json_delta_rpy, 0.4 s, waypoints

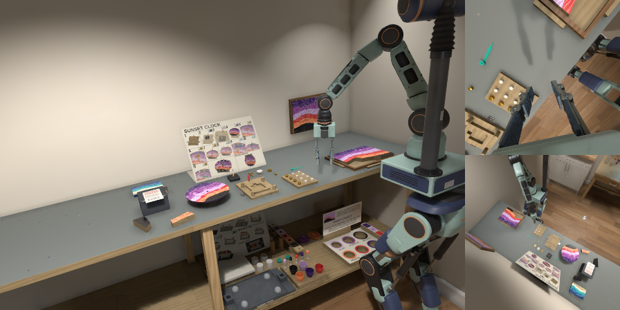R 355 241 95, 1 1 -100, -64 -77 -1, 46. Base. Camera -758 1149 648, 88 -35 -33, -40 -91 -11

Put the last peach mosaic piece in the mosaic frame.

{"arm": {"position": {"x": 1.6, "y": 115.3, "z": 2.7}, "rotation": {"roll": -0.4, "pitch": 0.6, "yaw": -29.3}}, "base": {"forward": 0.0, "left": -0.1, "turn_left": 0.0}}
